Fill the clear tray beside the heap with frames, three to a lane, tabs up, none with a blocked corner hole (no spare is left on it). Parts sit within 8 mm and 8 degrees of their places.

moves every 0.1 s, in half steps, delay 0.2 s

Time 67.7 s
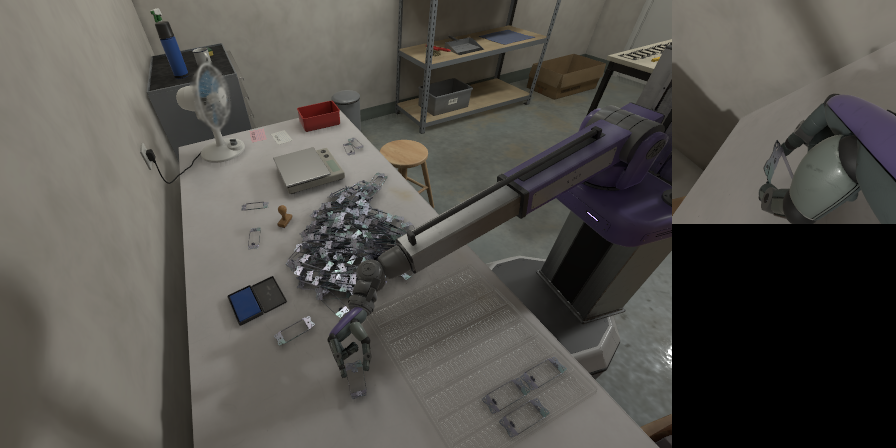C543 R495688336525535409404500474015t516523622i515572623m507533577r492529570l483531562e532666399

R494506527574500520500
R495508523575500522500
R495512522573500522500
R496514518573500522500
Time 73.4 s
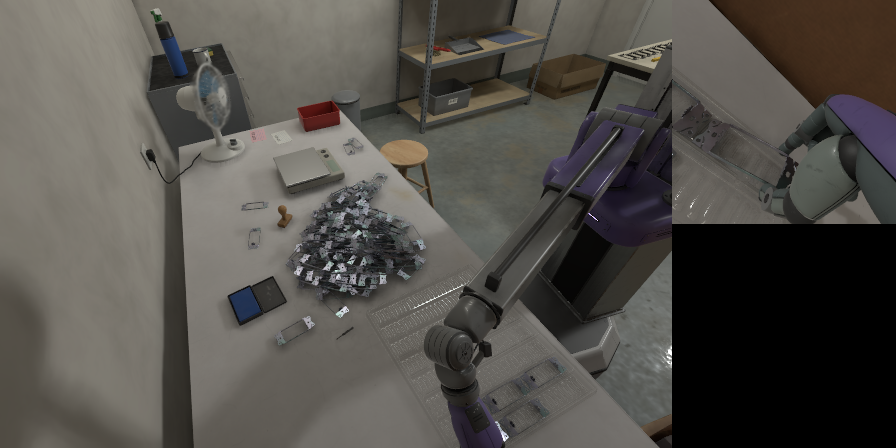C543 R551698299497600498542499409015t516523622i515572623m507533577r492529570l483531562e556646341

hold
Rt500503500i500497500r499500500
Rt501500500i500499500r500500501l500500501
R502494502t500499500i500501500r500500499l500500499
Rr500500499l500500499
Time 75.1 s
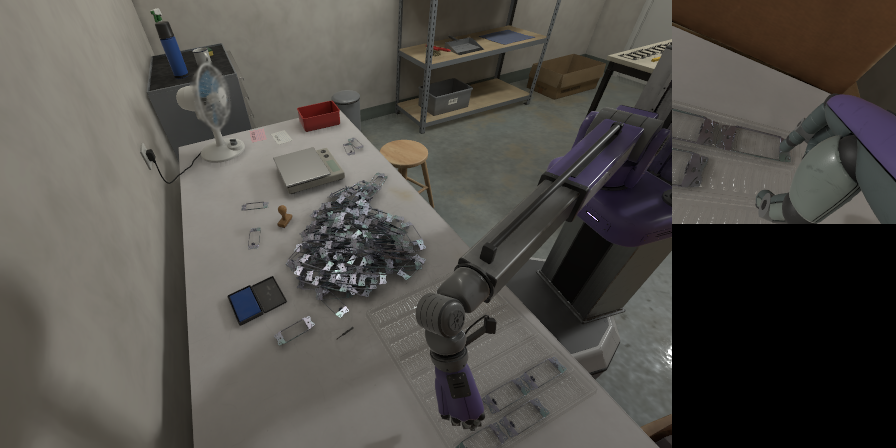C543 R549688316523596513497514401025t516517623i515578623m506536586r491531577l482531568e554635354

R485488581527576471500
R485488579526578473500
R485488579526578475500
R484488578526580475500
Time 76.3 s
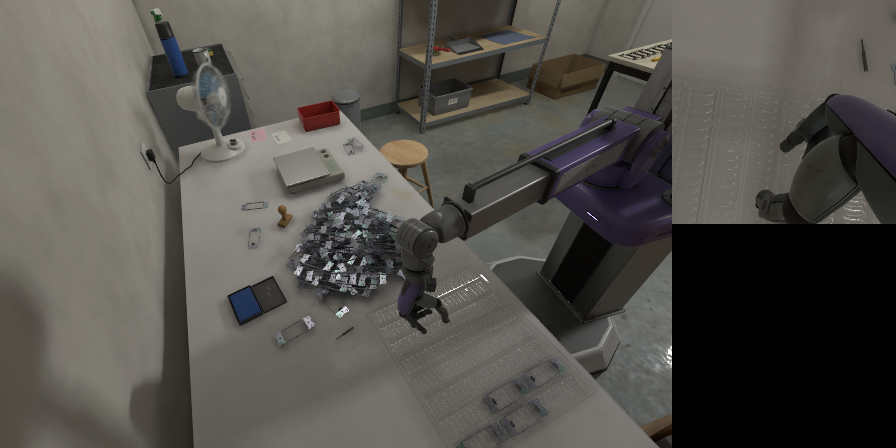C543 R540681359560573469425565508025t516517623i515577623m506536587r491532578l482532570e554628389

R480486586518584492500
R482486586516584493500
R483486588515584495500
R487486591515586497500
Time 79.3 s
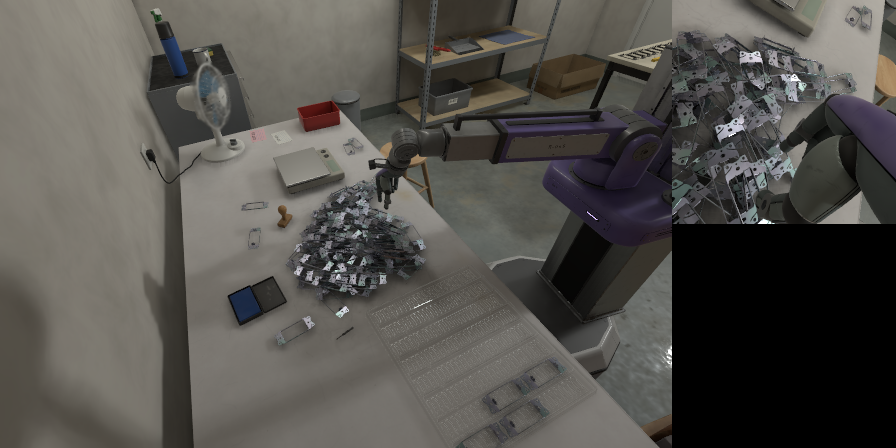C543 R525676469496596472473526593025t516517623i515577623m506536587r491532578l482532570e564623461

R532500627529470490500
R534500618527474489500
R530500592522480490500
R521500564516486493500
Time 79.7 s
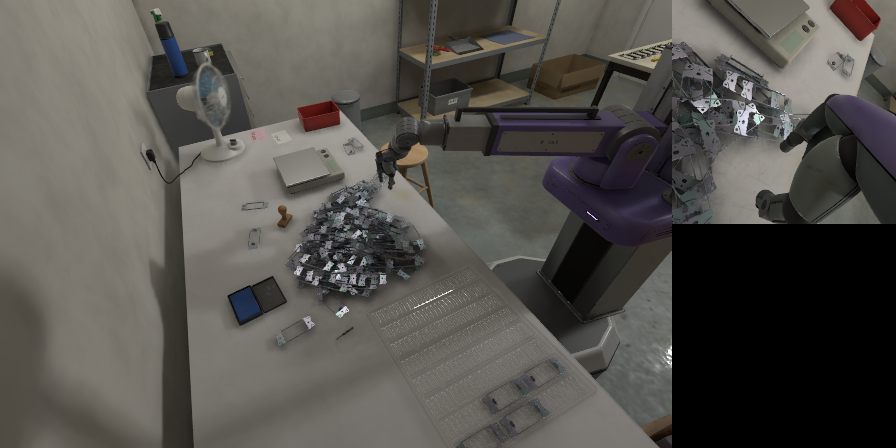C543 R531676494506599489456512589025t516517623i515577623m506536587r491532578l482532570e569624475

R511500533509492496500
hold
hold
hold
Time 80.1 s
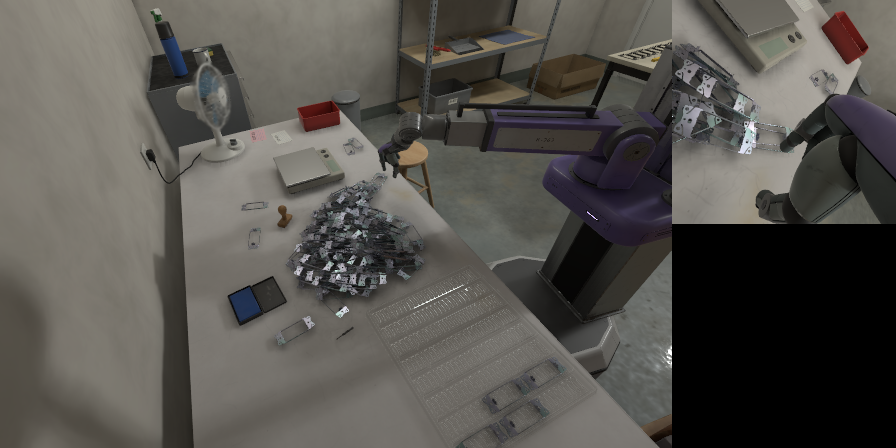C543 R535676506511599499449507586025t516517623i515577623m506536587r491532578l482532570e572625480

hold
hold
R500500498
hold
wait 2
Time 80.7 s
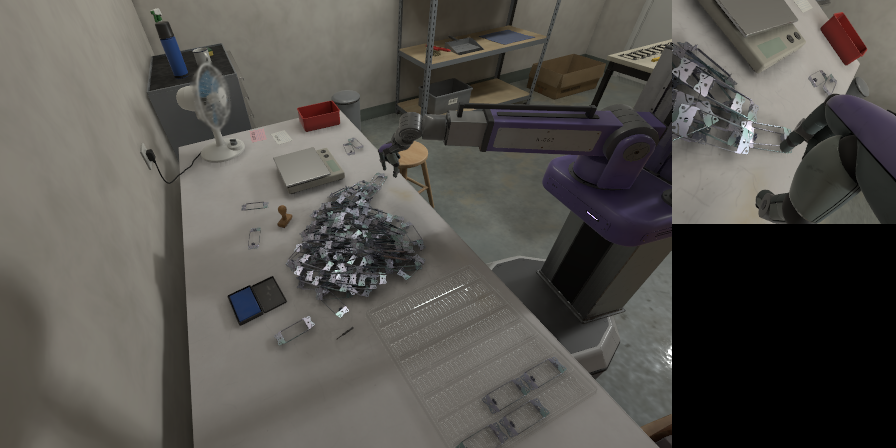C543 R535676506511599499449506586025t516517623i515577623m506536587r491532578l482532570e572625480

R482492496510494502500
R461490492520484504500
R435506480536470504500
R420532471545460499500
R425562466544460495500
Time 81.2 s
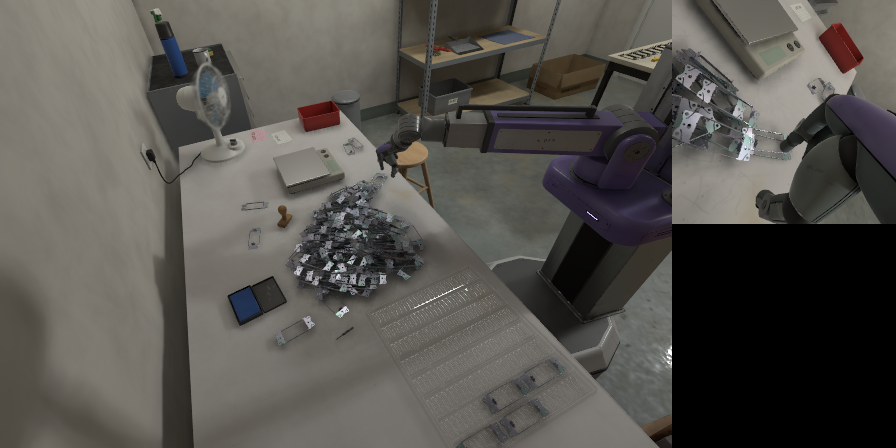C543 R530675505509599508444499583025t516517623i515577623m506536587r491532578l482532570e568627475

R443580468536466493500
R466580477522478494500
R480566488511488498500
R489544496
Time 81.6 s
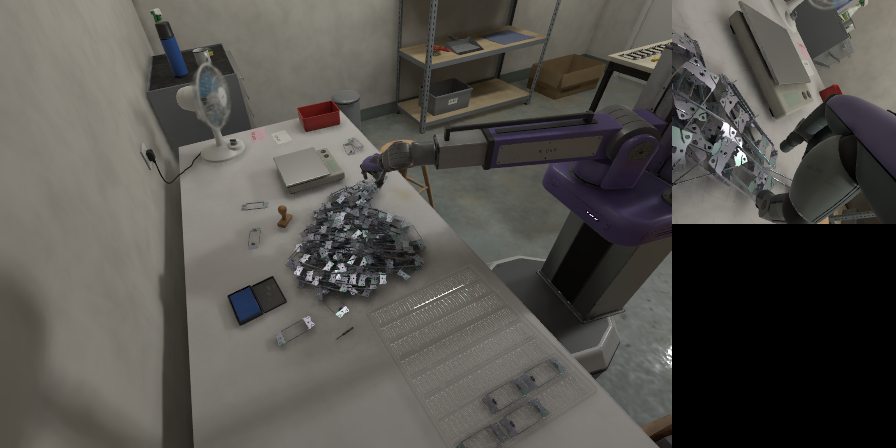C543 R517687500508593536425481564025t516517623i515577623m506536587r491532578l482532570e561644465

R494528499
hold
hold
hold
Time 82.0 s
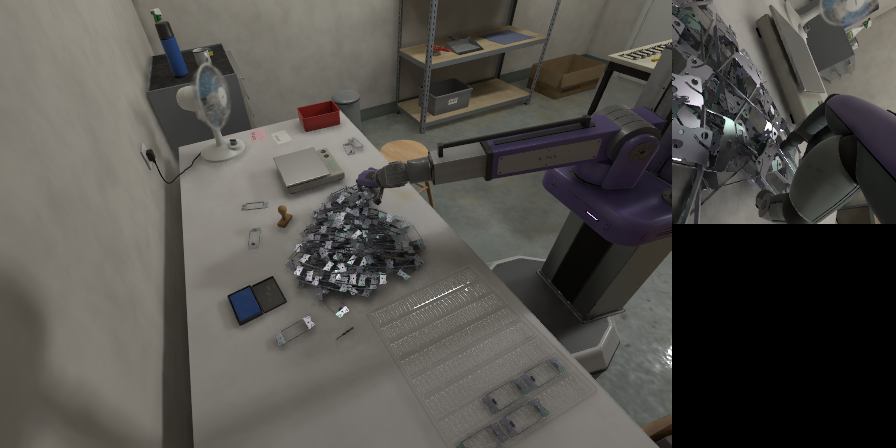C543 R514695499507592539423480561025t516517623i515577623m506536587r491532578l482532570e560650464

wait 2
Rt500503500i500504500
Rt500506500i499500500
R500500502t499509500i499496500
Rt500505500i500494500
Rt499504500
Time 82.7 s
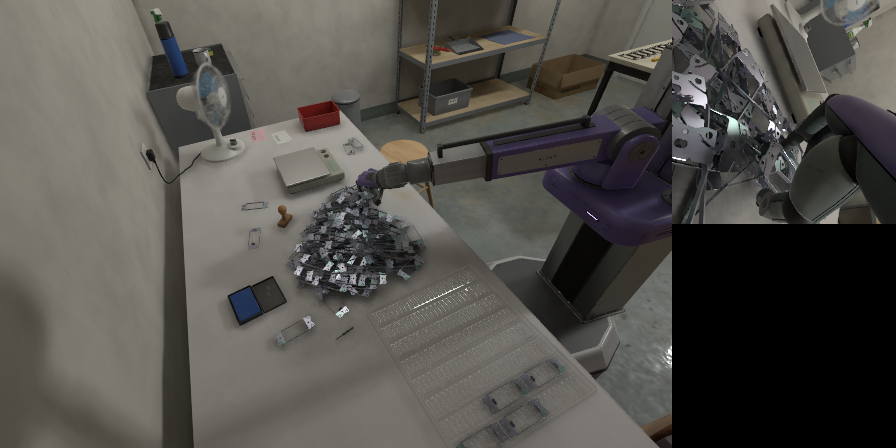C543 R515696499507592538423480561022t516521623i515579623m506536587r491532578l482532570e560650465

R502498500t500501499i501491499
Rt501507498i501487499m500500498r500499498l501500499
Rt501512496i501484498m500498496r500499496l501499496
Rt501515496i501485498m500498496l502499496
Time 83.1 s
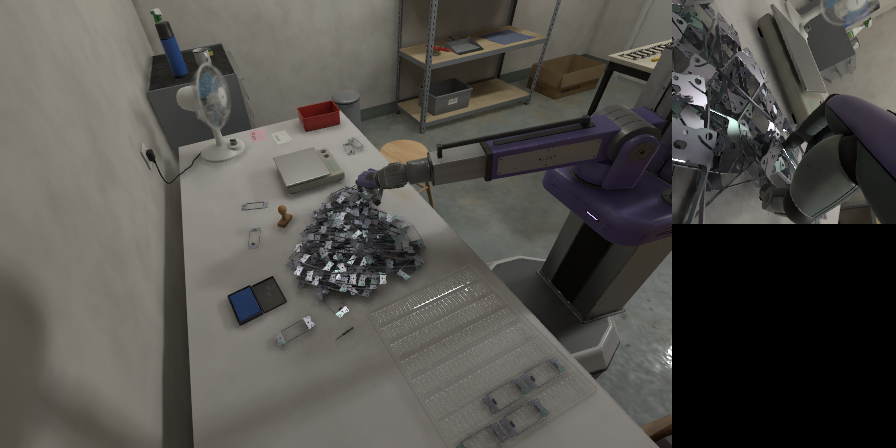C543 R514696499507592538423480561017t515523623i515573623m506536587r491532578l482532570e560650465

Rm500498496r500499496l502499496
Rt501513497m500498496r500499496l502500496
Rm500498496r500499496l501500496
Rm500499496r500499496l501499496
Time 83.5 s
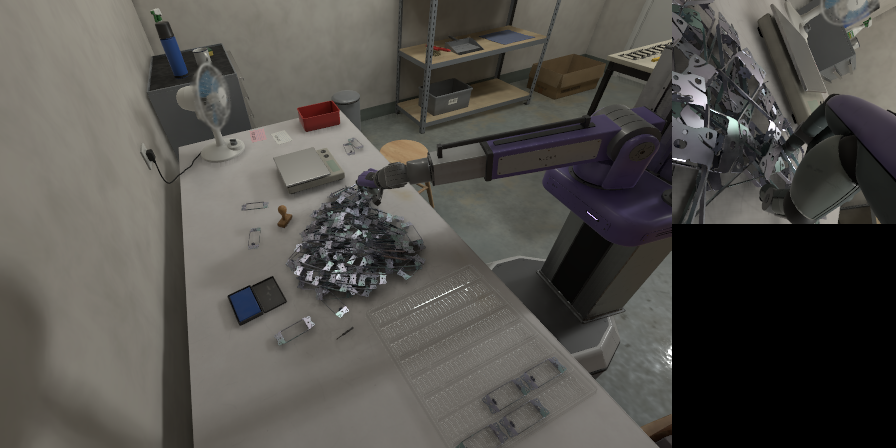C543 R514696499507592538423480561015t515523622i514571623m506534582r492530574l483531565e560650465

Rm500499496r500499496l500499496
R504488501m500499496r500499496
R506474501m500499496r500499496l500500498
R508446502m500499496r500500496l500501498
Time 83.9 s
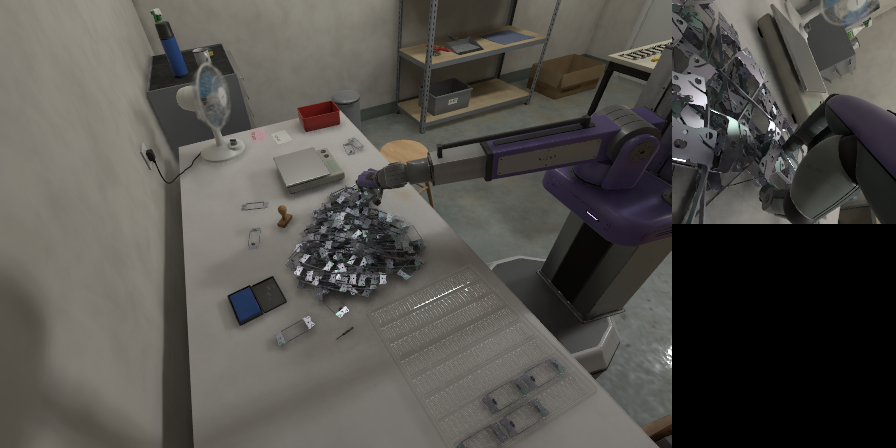C543 R514696499507592538423480561014t515523622i515571623m506533577r492529569l483530560e560649465

R508422502
R506418501m500500497r500500496
R504430501
R500458500
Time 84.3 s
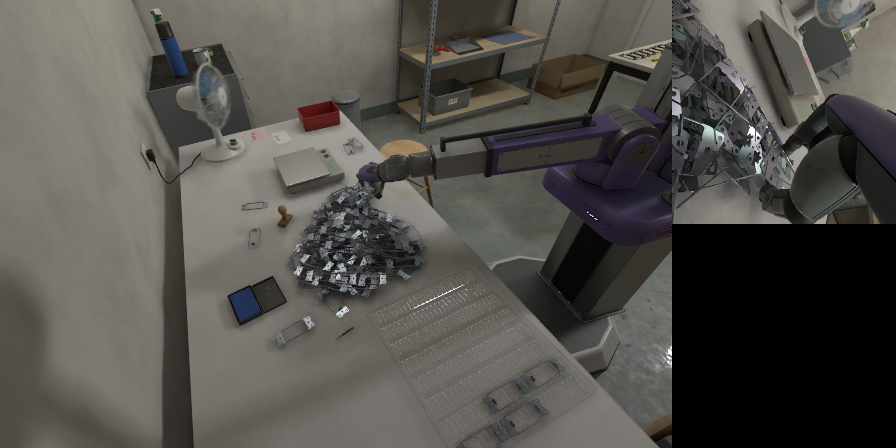C543 R516685499507592538423480561014t515523622i515571623m507532573r492529566l483531557e561639465

R500480500m500500498
hold
hold
hold
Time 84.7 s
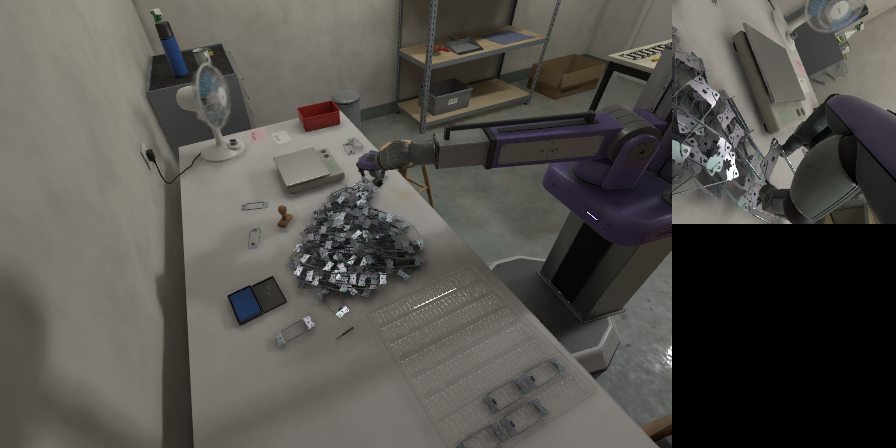C543 R516678499507592538423480561014t515523622i515571623m507532571r492528564l483531557e561635465

R494484507489498502500t502512497i502488498
R487466514477498503500t501510498i501489499
R476442526456494507500t501509498i501491499l501500501
R469428532440490512500t500508498i501491499m500501501r500501499l501500502
R465426538429486518500i501492499m500501503r500501500l501500503
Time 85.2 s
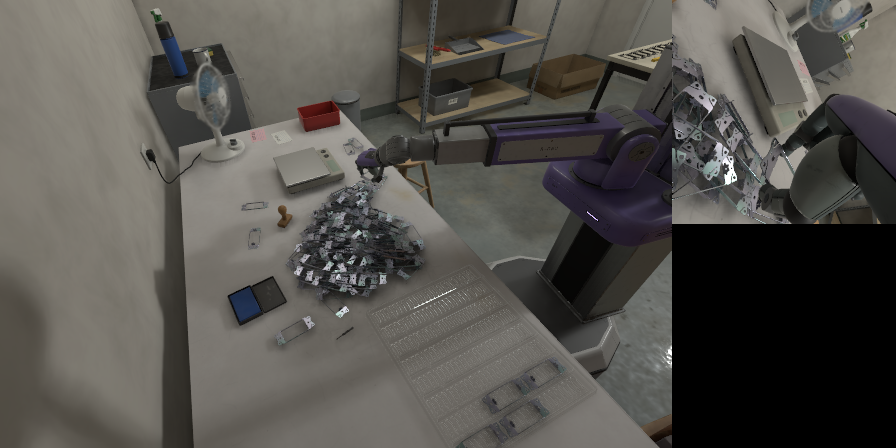C543 R514674500505595529423485562014t516523622i514571623m507532570r492528564l483531557e560627471

R465436540424482523500t500508498m500501504r499501501l501500504
R468456544423480527500i501493499m500500504r499500501
R473476551422480531500t501508498m500500503r499500501l500500504
R482504564426484533500i501494499m500500503r500500501
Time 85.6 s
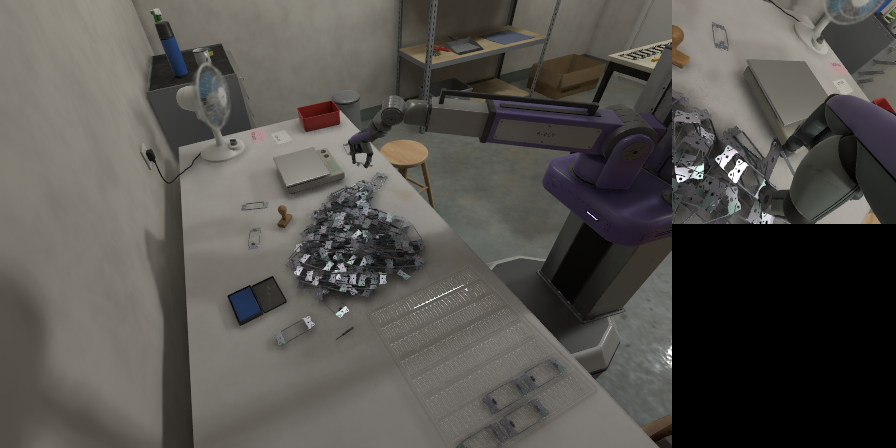C543 R507662505494598484418504556015t515522622i515570623m507533573r492529566l483531559e559615498

R490524578427488538500
R501546594428496542500l501500503
R510560606434504543500
R523570613440514543500
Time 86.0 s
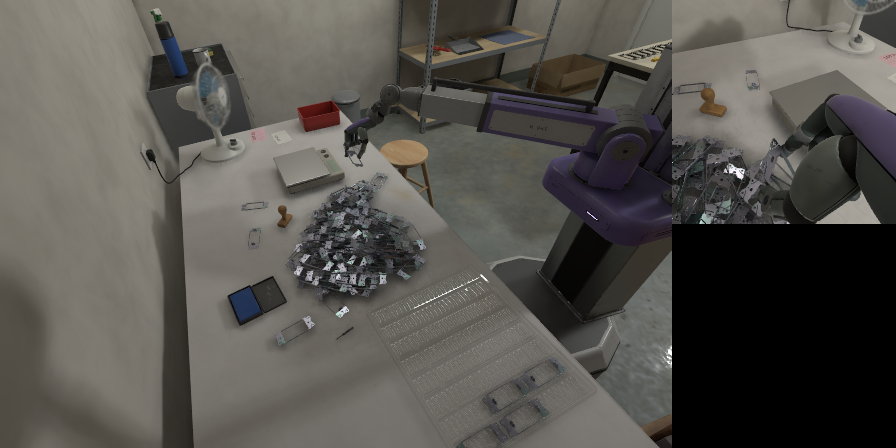C543 R503662516478576439411509544015t515521622i515570623m507533576r492529569l483531561e563628529

R533574615447520538500t500507499m500501501r499500500
R540576611454524535500
R543574605463524531500
R544566591473522523500m500500501r500500499
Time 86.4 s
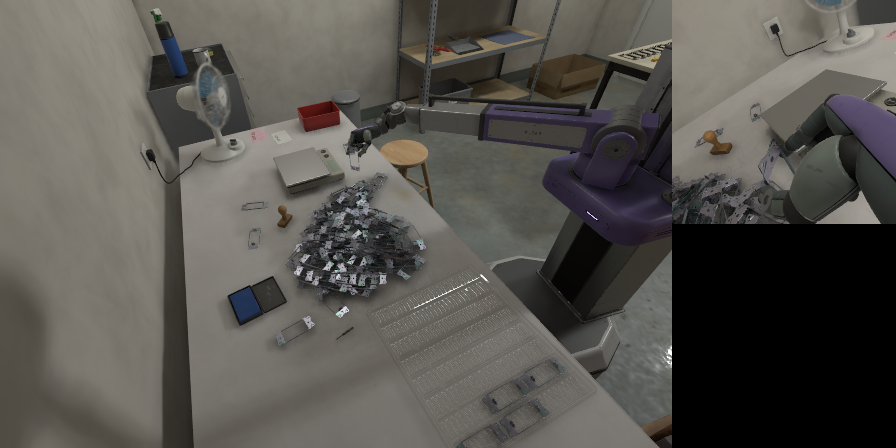C543 R506674537455539420413503549016t515521622i515570623m507533577r492529570l483531562e575657551

R543554578483516513500
R537538559500510500500
R532524543519504486500
R524510530536500473500
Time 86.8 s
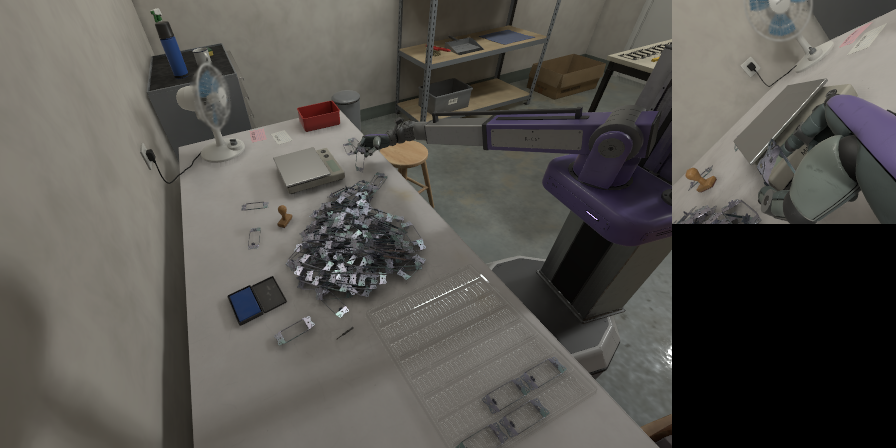C543 R514686554441519421420500560016t515521622i515570623m507534578r492529570l483531562e584673561

R519506525549500463500
R514502519556500459500
R513504515559500455500
R513506515560500456500
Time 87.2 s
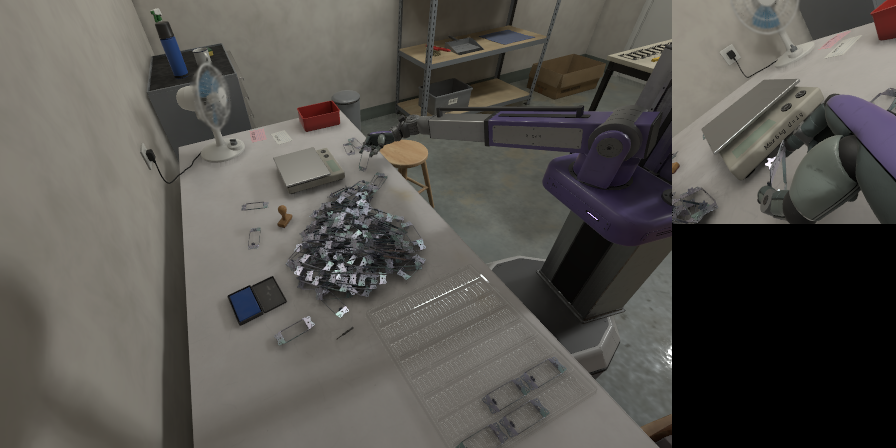C543 R519690561446547430421500561016t516521623i515570623m507533578r492529570l483531562e586661562

R512510513560500456500
R510512510560500456500
R508514510561500454500
R507516508559500455500
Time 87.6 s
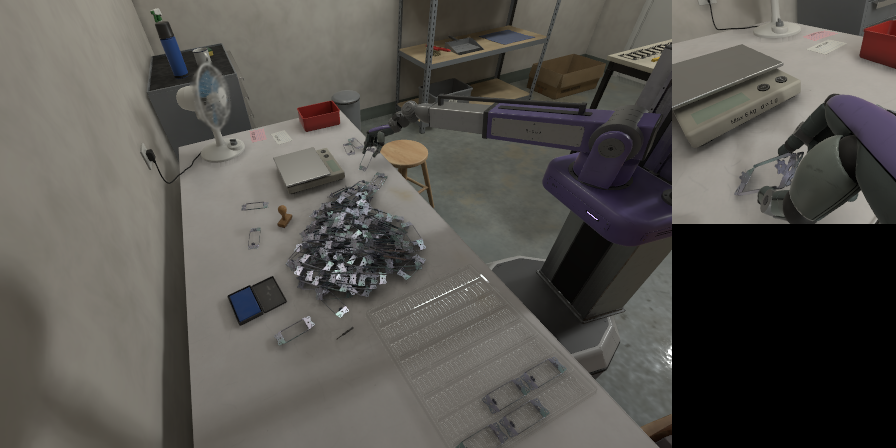C543 R522693565466583456420500561016t515521623i515570623m507533578r492529570l483531562e580649554

R505520505559500455500
R504522503559500455500
R502518500556500457500
R498498498546500467500
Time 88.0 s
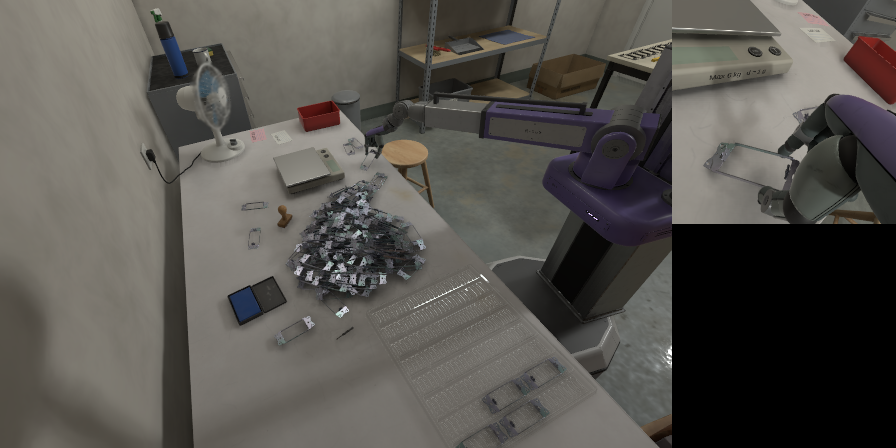C543 R524697568493599491421500561016t515521623i515570623m507533578r492529570l483531562e571645542

R497476493534500476500
R496450491519500486500
R494438489
R494442491t501508498
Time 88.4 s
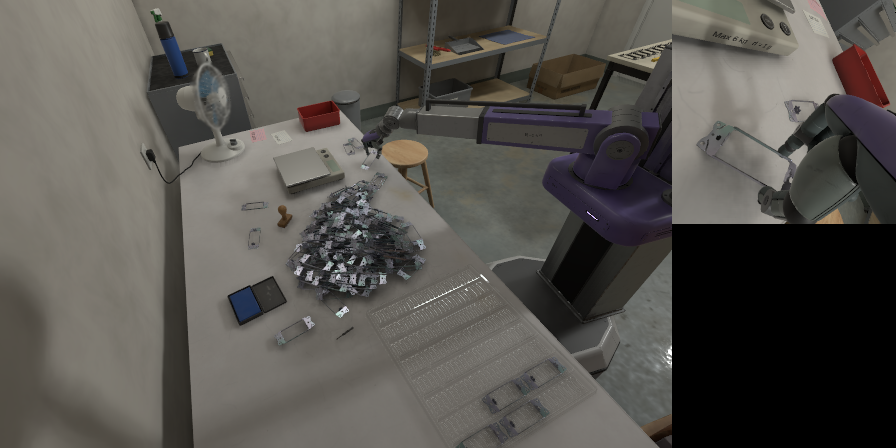C543 R525696569512598517421500561016t515521623i515570623m507533578r492529570l483531562e564644533

R496458491
R499478496
hold
hold
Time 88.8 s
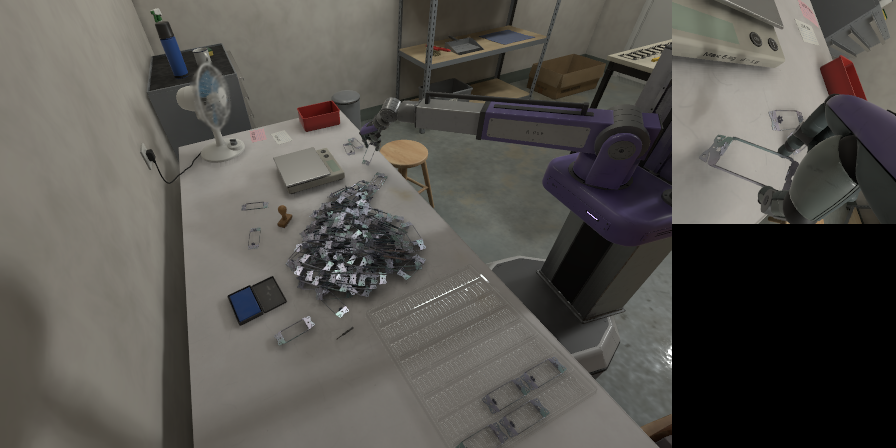C543 R523686567515597521420500561016t515521622i515570623m507533578r492529570l483531562e562635530

hold
R493494484
R483488466498500502500
R467478434495502505500
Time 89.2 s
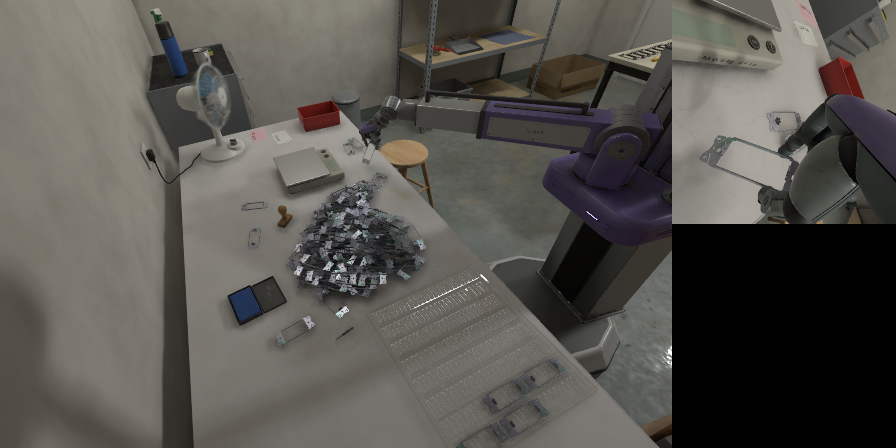C543 R524685567516597520421500561016t515521622i515570623m507533578r492529570l483531562e562635530

R457472411494502507500
R449466393492504509500
R449464385490504508500
R449464381490504508500
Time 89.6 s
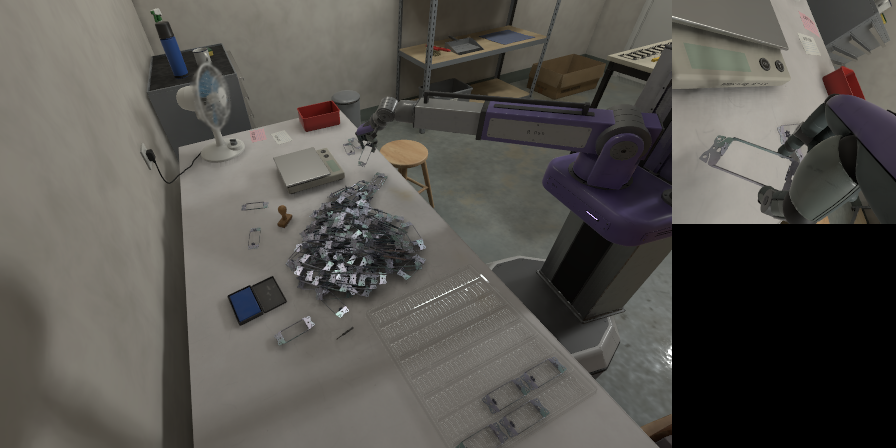C543 R517681553513598518421499562016t515521622i515570623m507533578r492529570l483531562e556631518

R456468378490502508500
R460468377490502508500
R465470374491504506500
R469472375489504506500
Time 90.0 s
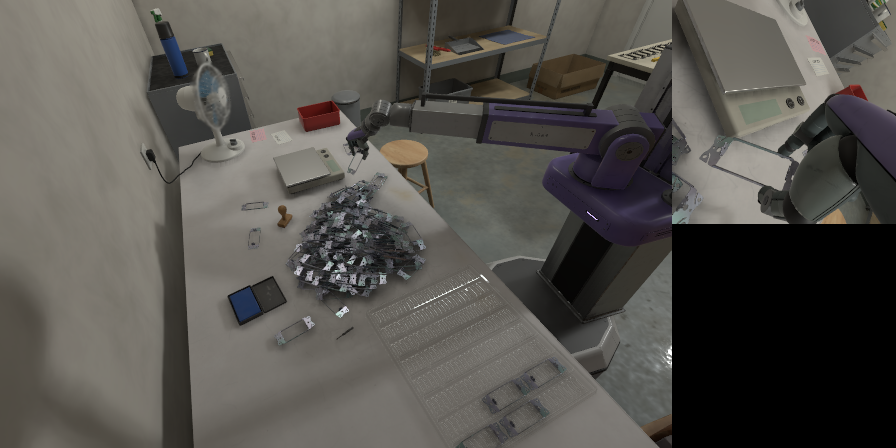C543 R507675530508599511423499564016t515521622i515570623m507533578r492529570l483531562e550625500

R474474372489504506500
R478476371489504506500
R483476370489504506500
R489478369489504504500
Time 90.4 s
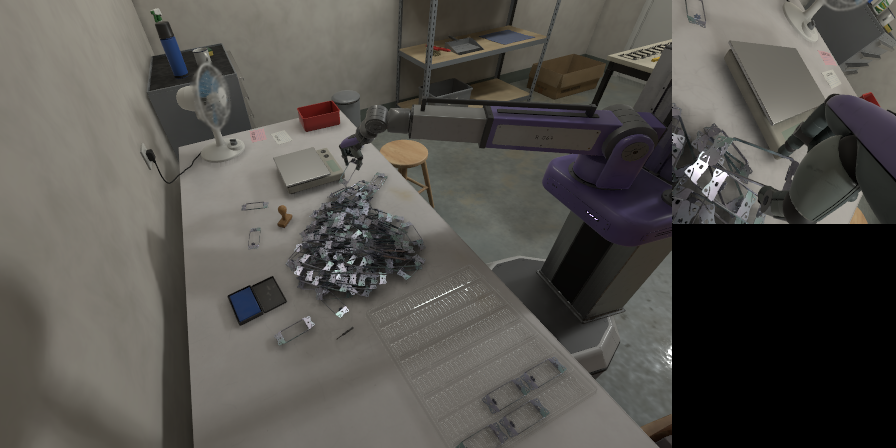C543 R501670506504600505425500566016t515521622i515570623m507533578r492529570l483531562e547621481

R495480368489504504500
R499482367489504504500
R503482368489504504500
R508484367489506502500
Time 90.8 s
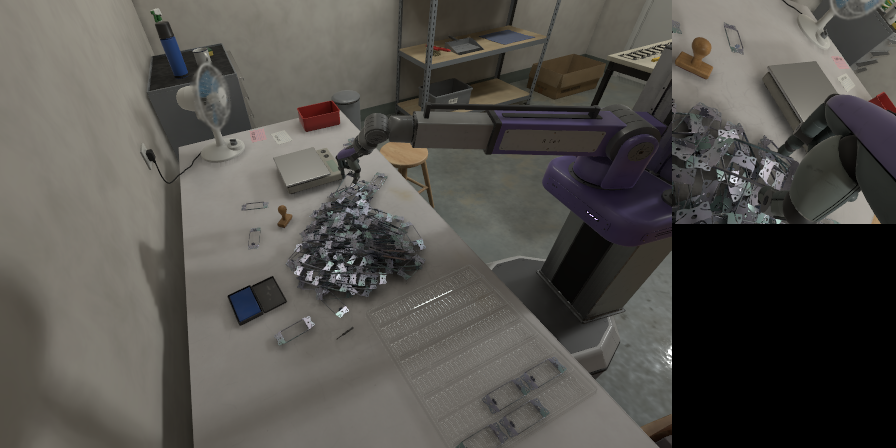C543 R498666480501600498427502568016t515521622i515570623m507533578r492529570l483531562e546618462

R514486368489506502500
R517490371489506502500
R521490372491504502500
R528492369492506500500
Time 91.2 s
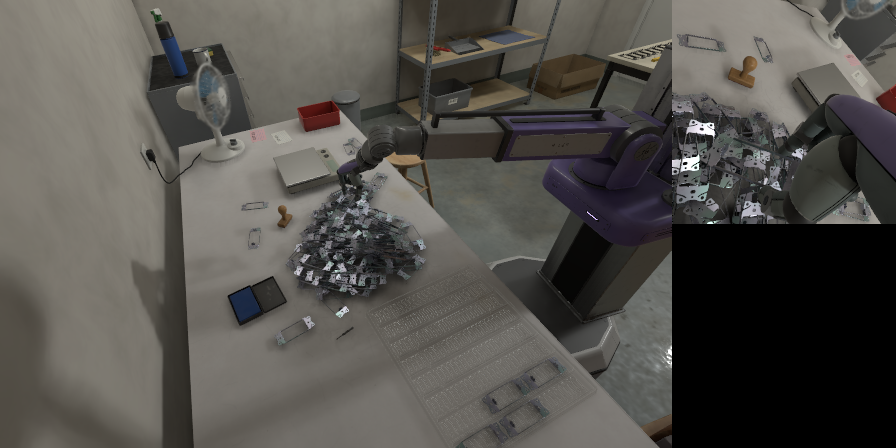C543 R499664454499600492429505571016t515521622i515570623m507533578r492529570l483531562e547615442

R533492370492506500500t502508499
R539496371490506500500
R542498376490506500500
R549500375492506498500
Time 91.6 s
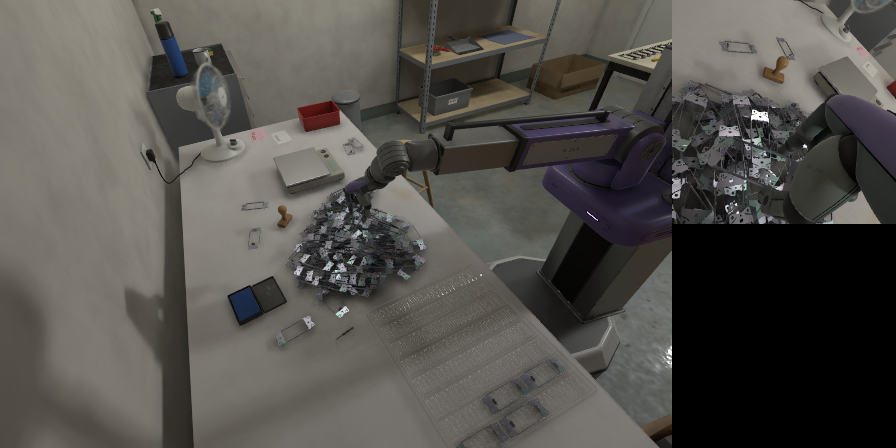C543 R504663429498599487432508573016t516521622i515570623m507533578r492529570l483531562e552614422

R554502379494506499500
R558504381494506499500
R564506383494508499500
R567508387494508499500
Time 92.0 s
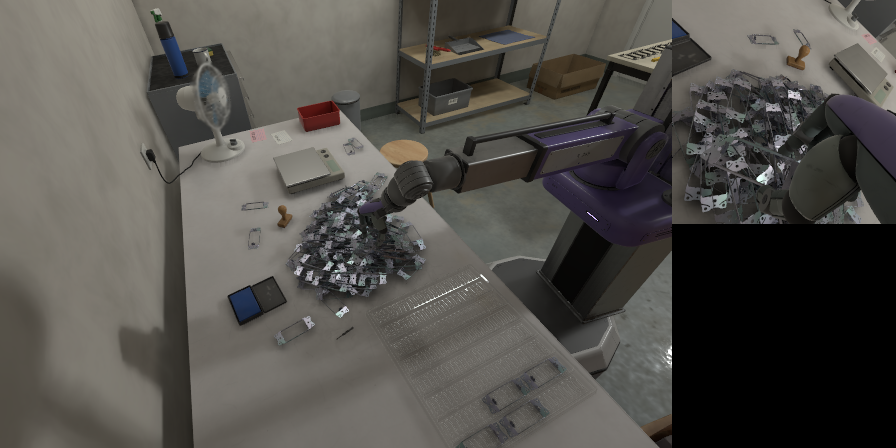C543 R514663404497598483435511575016t517521623i515570623m507533578r492529570l483531562e560614402

R573510389494508499500
R578512394496506497500
R581512396496506497500t499507498
R587514398498508498500
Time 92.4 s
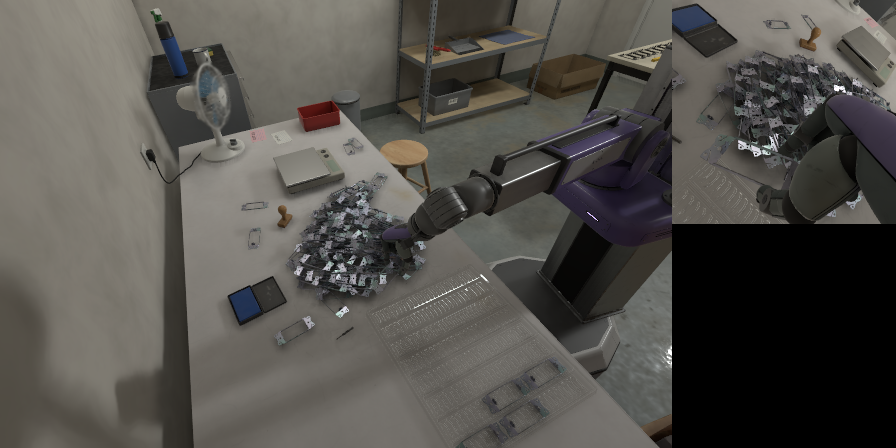C543 R525665384496598480439513578016t517521623i515570623m507533578r492529570l483531562e568615388

R590518402498508500500
R595522408500508500500
R598524412500508500500
R601524417500508498500
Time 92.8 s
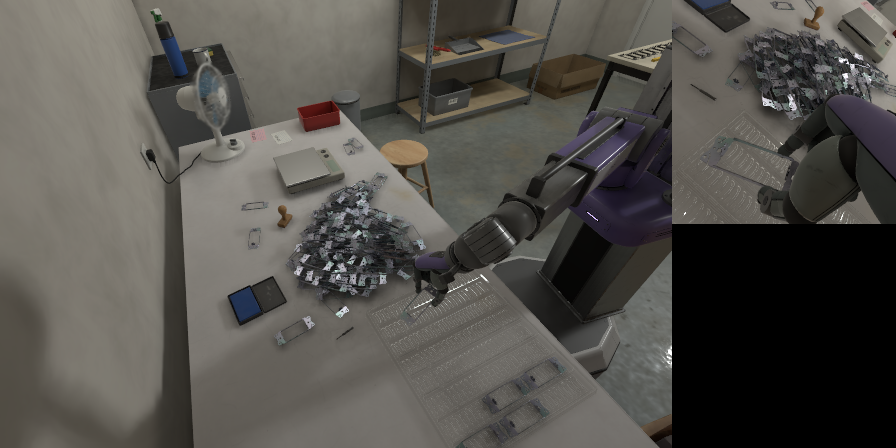C543 R541668364496598480443514581016t516521622i515570623m507533578r492529570l483531562e581618370

R604526422502508498500
R609530427504508501500
R614532432504508501500
R615534440504508503500
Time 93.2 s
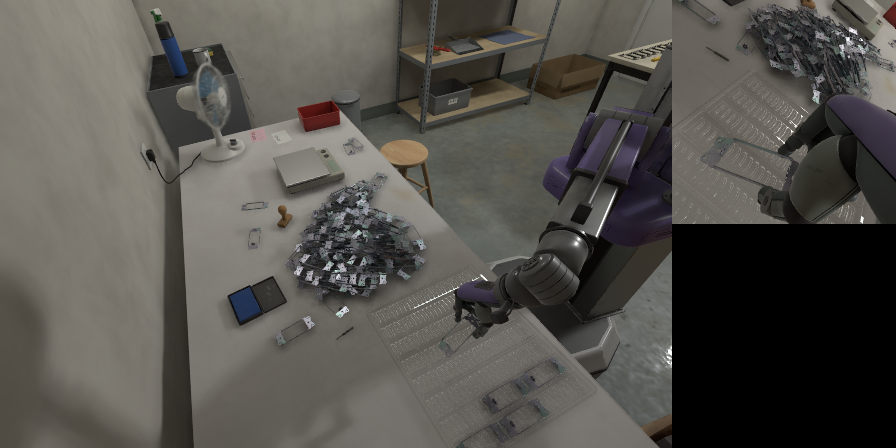C543 R562674346494598482448513585016t515521622i515570623m507533578r492529570l483531562e601624351

R618536445505508503500
R621540452507508504500
R621540458509508504500
R617542467509506506500
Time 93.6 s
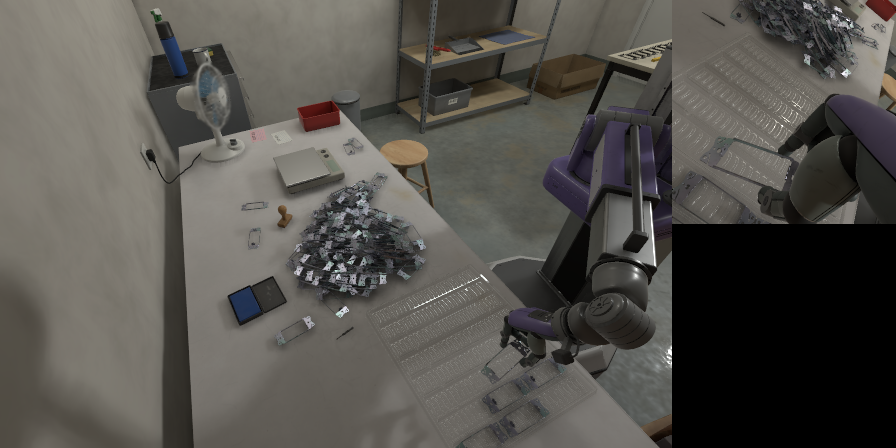C543 R585681334490598486453508588016t515521622i515570623m507533578r492529570l483531562e620631339

R608540474507506506500
R586532481505504505500
R560520488504504503500
R531510496
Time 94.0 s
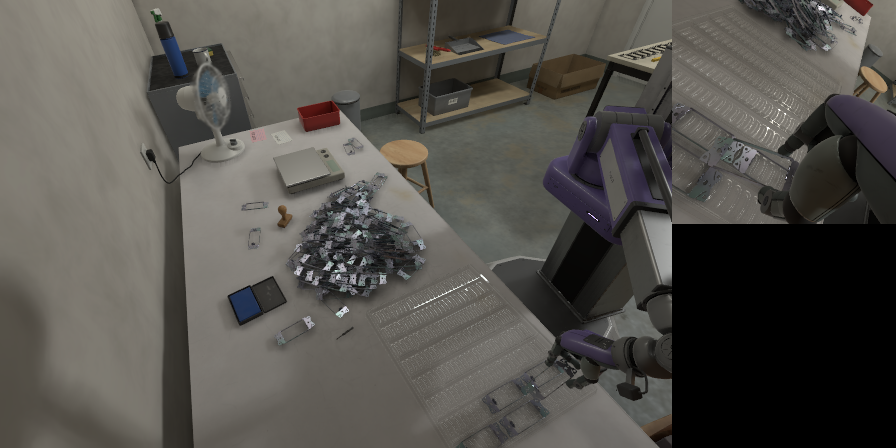C543 R606689327485599492457501590016t515521622i515570623m507533578r492529570l483531562e639639331

hold
R500500500500500498500
hold
R500498502
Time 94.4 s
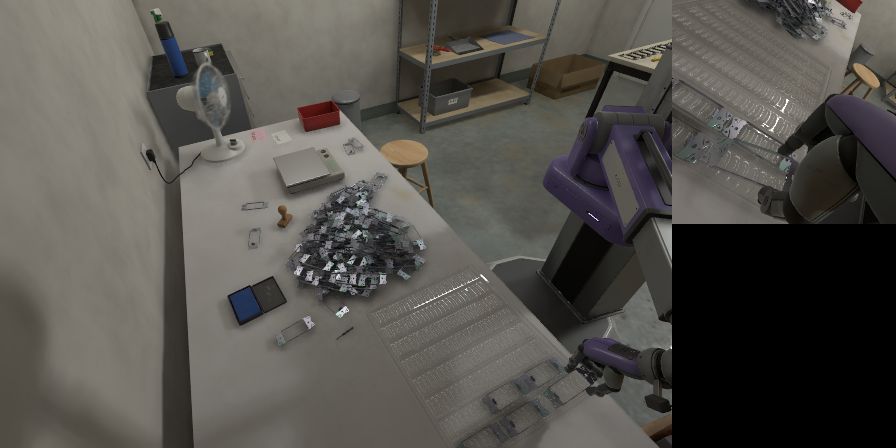C543 R612692326484598493458499591016t515521622i515570623m507533578r492529570l483531562e643641330

R500502502
R498512502
R498522502
R498530502
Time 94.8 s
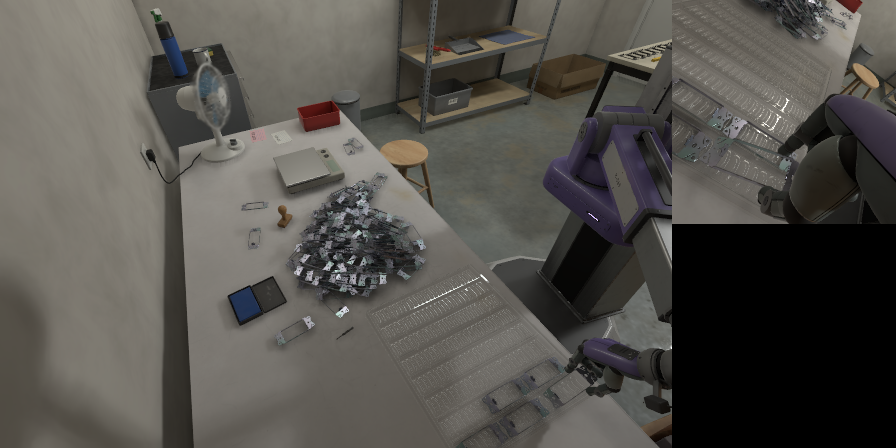C543 R612692326485599494458499591016t515521622i515570623m507533578r492529570l483531562e642642330

R500530502
R502524502
R502510502
R502502502
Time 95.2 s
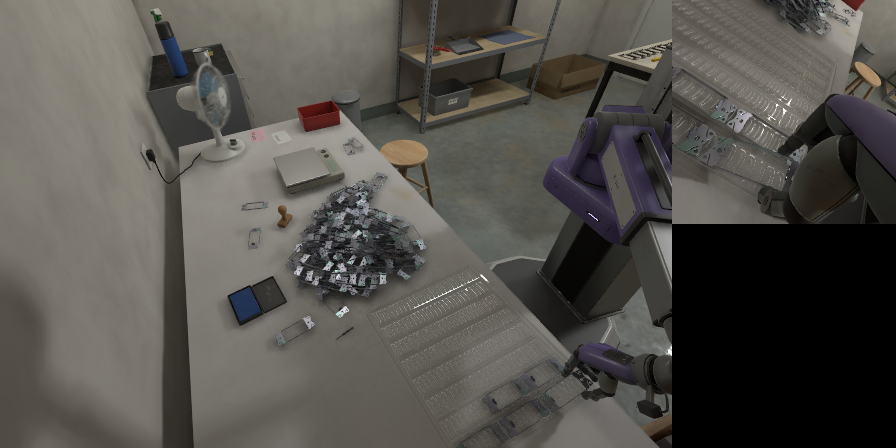C543 R612698326485599494458499591016t515521622i515570623m507533578r492529570l483531562e642647330

hold
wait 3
R499498504
hold
hold
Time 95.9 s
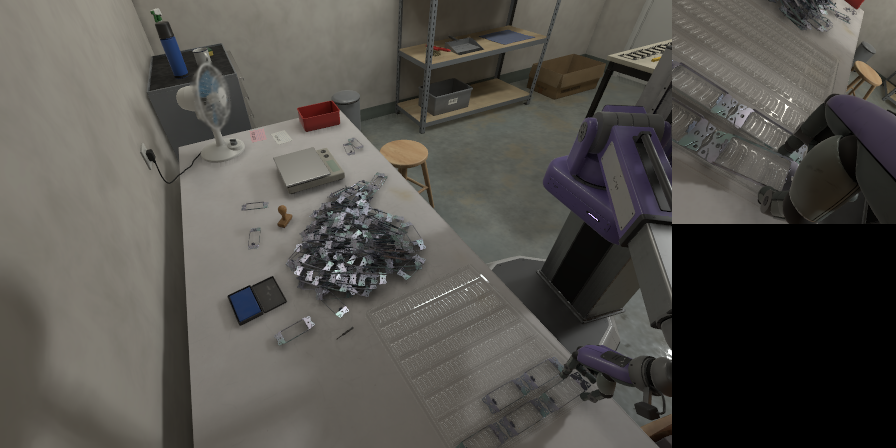C543 R612699326485599494458499591016t515521622i515570623m507533578r492529570l483531562e642647330

hold
Rt501506499i500496499r500500499l500500501
R500496502t500502500i500499500r500500499
Rt500499500i501500500r499500500l501500500
R500494502i501500500r499500500l501500500
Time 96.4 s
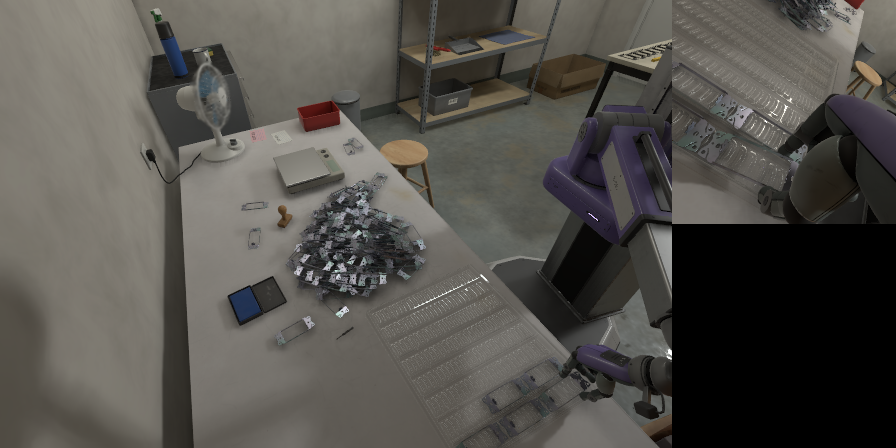C543 R612699326485599494458499591016t516521622i515570623m507534578r492529570l483531563e642647330

Rt500499500i500501500r501500500
R500494502t500499500r501500500
R500486502t500497500i499503500
R498474502t500495500i500506500m500501503r499500502l500500502
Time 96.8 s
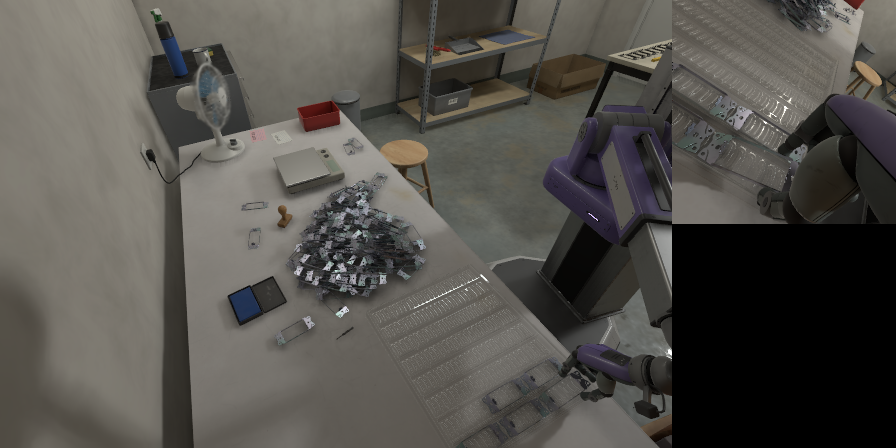C543 R612698326485599494458499591018t515519622i515572623m507534578r492529571l483530562e642646330

R486462507498500498500t500496500r499501503l500500504
R466454517497500495500t500499500m500501503l500500504
R436458532496500491500t500502500i500501500m500501503r500501503
R409466544492498488500m499501503r500501503l500501503
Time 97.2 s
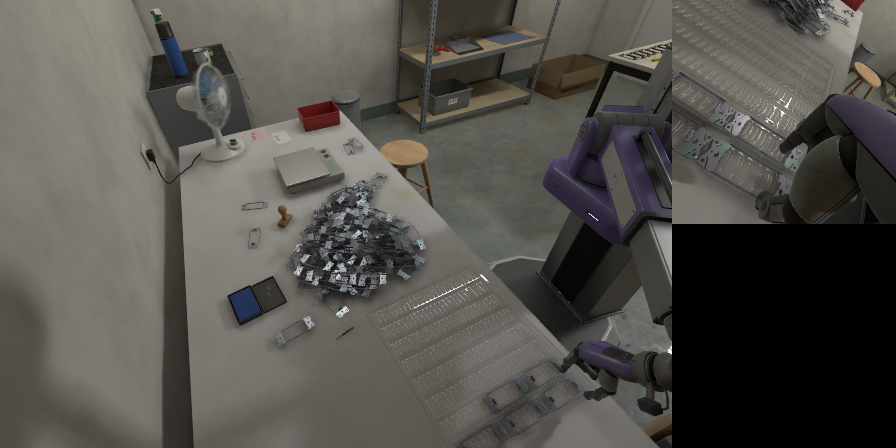C543 R610693327486599493458500591026t515515622i515577623m507534581r492530574l483530565e639641332

R390476557491498486500m499501503r500501503
R384480565491498486500m500501503l500501502
R385482572491498486500m500501503l500501502
R387484578488498487500l500501502
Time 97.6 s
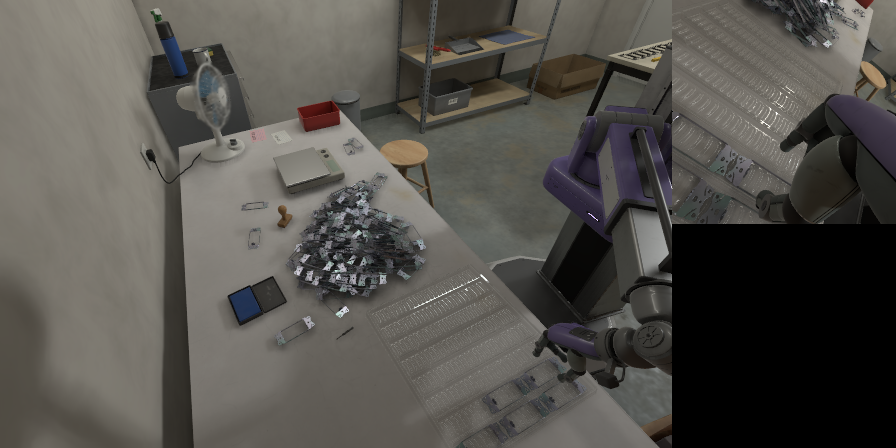C543 R593687335494599488457508590025t515517622i515578623m506535584r492531577l482531568e620634342

R394484584488498489500l500501502
R397484589488498491500
R401484592489498492500
R404484596489498494500
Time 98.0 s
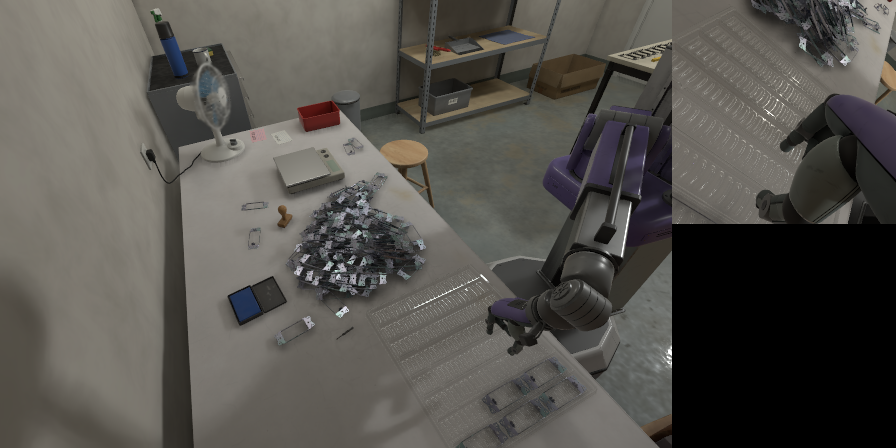C543 R572684350503598481457519588025t515517622i515578623m506536587r492532578l482532570e599629359

R410486599489498496500
R415486605489498496500
R420488608490498498500
R423488613490496500500
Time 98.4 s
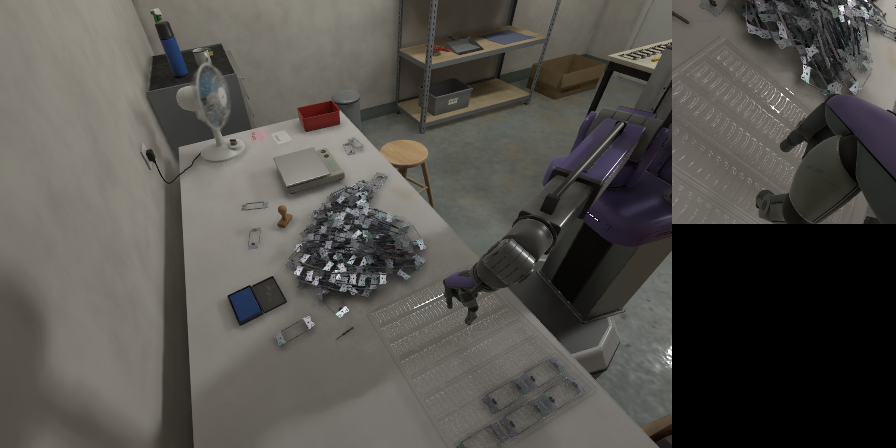C543 R554682368509596473457528586025t515517622i515578623m506536587r492532578l482532570e583626379

R431488616490496500500
R434488617490496500500
R440488620491498502500
R446490621491498502500
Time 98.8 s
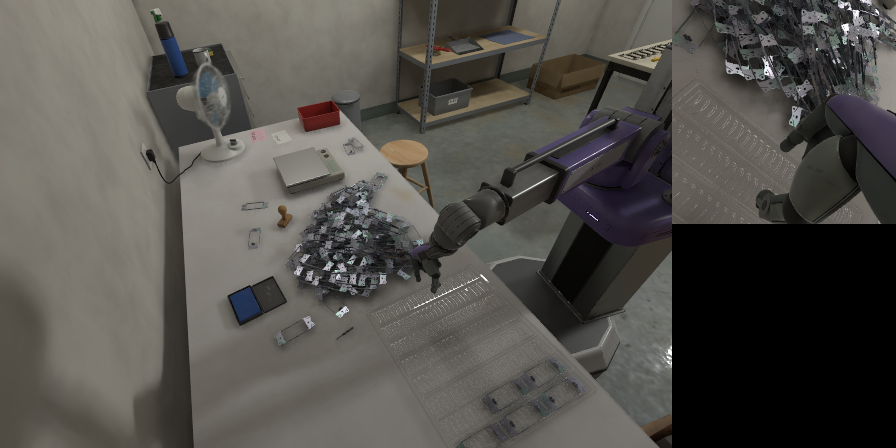C543 R540680390511593466456535583025t515517622i515578623m506536587r492532578l482532570e571624401

R451490627493498505500
R455492627493498505500
R460492631494498507500
R467492630495498505500
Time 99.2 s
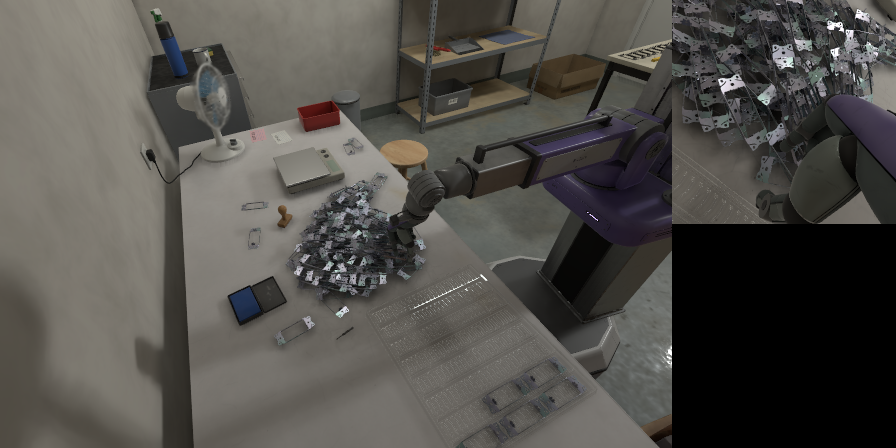C543 R529678413510591461454539579025t515517622i515578623m506536587r492532578l482532570e563623423

R472492633494498507500
R477492630494498507500
R484494634496500507500
R488494632498500508500
